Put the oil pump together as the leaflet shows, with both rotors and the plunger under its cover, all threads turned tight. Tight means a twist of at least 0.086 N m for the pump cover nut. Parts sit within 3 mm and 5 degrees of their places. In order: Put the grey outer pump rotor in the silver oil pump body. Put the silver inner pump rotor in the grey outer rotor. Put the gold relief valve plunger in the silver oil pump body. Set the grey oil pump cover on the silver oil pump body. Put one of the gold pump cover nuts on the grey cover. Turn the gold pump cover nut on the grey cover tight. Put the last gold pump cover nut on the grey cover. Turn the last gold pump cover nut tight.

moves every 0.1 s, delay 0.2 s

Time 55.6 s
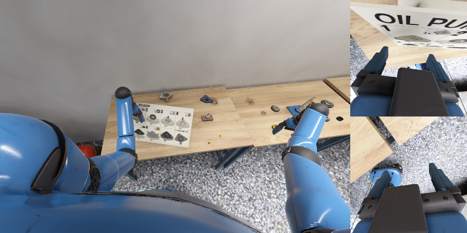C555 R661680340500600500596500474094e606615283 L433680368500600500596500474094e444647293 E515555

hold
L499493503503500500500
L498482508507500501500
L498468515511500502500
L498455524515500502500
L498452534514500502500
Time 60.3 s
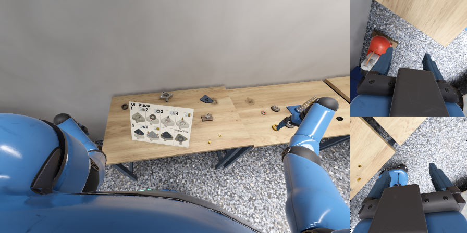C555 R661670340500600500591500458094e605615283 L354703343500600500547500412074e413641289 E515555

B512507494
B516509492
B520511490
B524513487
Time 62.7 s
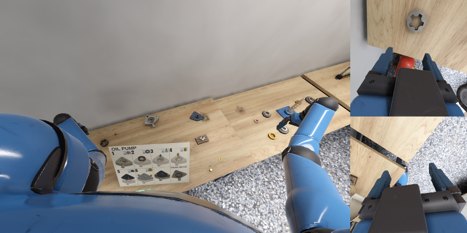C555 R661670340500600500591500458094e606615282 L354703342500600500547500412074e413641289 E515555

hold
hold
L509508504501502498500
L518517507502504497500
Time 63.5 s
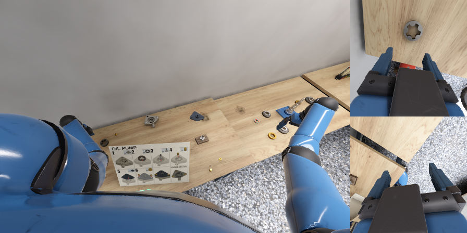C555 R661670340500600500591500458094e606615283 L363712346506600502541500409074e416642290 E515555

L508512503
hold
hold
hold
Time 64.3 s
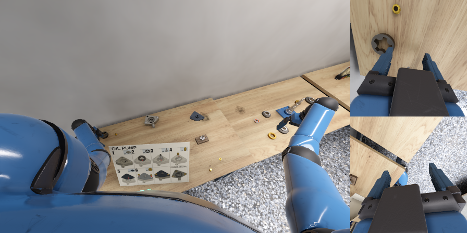C555 R661670340500600500591500458094e606615283 L369721348510599504537500407074e417642290 E515555

hold
L499490501500495500500
L499481504500489500500
L497483511500475500500
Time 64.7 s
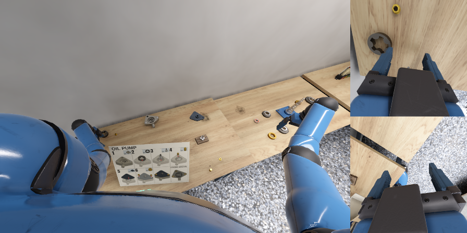C555 R661670340500600500591500458094e606615283 L369719348510599504540500408074e417642290 E515555

L495490517500462500500
L494498522500457500500
L493505523500456500500
L493507523500455500500
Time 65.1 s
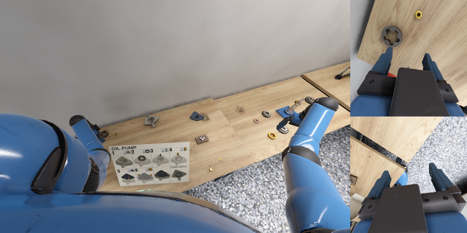C555 R661670340500600500591500458094e605615283 L367715355506599508579500439074e416641293 E515555

L493509521500456500500
L495511517500463500500
L497511512500471500500
L498506505501484500500
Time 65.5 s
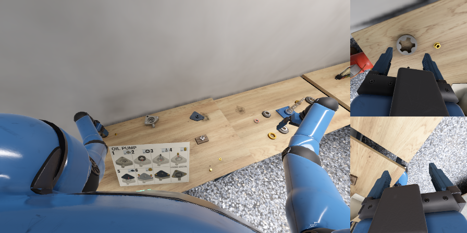C555 R661670340500600500591500458094e606615283 L364719364500600510600500498074e413635301 E515555

L499501501501495500500
hold
hold
hold
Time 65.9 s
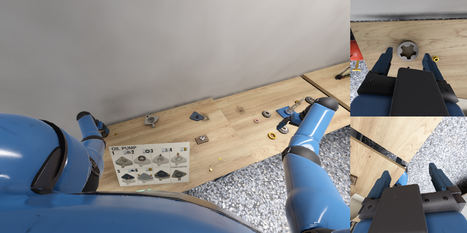C555 R661670340500600500591500458094e606615283 L363721366499599510599500513074e412633302 E515555

L500506500500498500497
L499512500500496500493
L499513500500496500500
L499512500
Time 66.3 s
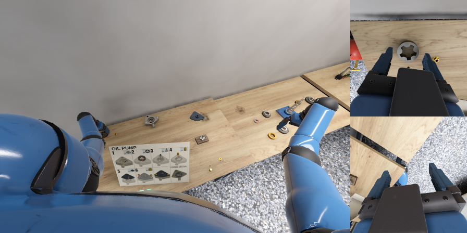C555 R661670340500600500591500458094e606615283 L363723366499599510599500516074e410631304 E515555

L500507500
hold
hold
L500499500500500500475
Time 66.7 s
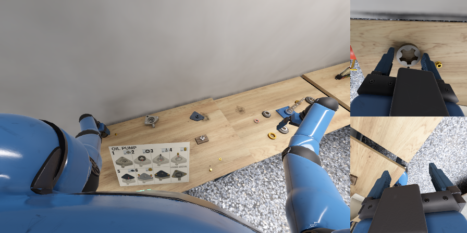C555 R661670340500600500591500458094e606615283 L363727366498599510598500517067e409628306 E515555

hold
hold
hold
hold
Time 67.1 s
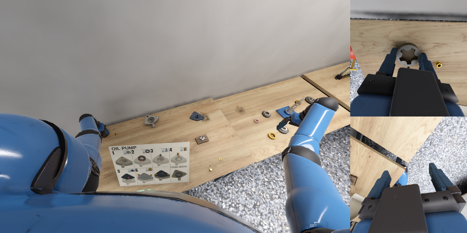C555 R661670340500600500591500458094e606615283 L363727366498599510598500517055e408628306 E515555

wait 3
L500499500
hold
hold
L500496499
L501493500500502500500
L506490502500515500500
L513488505500529500500
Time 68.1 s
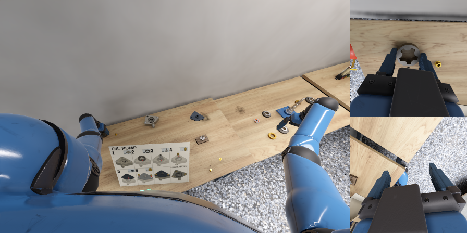C555 R661670340500600500591500458094e606615283 L363725366499599510599500516055e410630305 E515555

L519489508500538500500
L524492509500544500500
L527494510500546500500
L530494512500546500500
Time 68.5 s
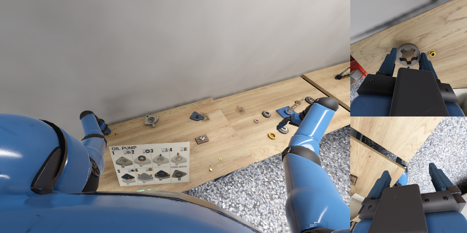C555 R661670340500600500591500458094e606615283 L371721369504599509593500462055e414633304 E515555

L531493513500546500500
L533493512500545500500
L537492513500544500500
L542491514500540499500
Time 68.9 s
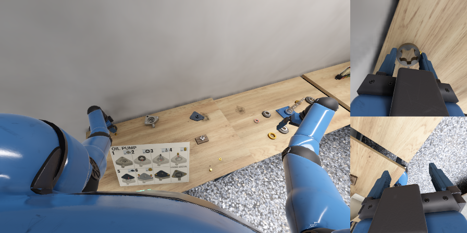C555 R661670340500600500591500458094e606615283 L385719375509599504546500411055e419633307 E515555

L548490517500525499500
L554490519500510500500
L557491518
L557491517
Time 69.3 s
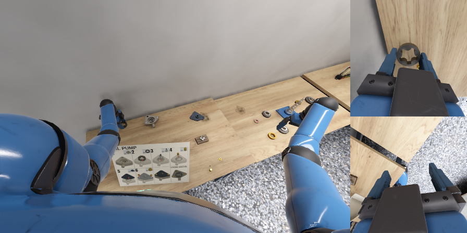C555 R661670340500600500591500458094e606615283 L406715382510599500507499400055e429635310 E515555

L557491516
L557492515
L556495515
L552499513
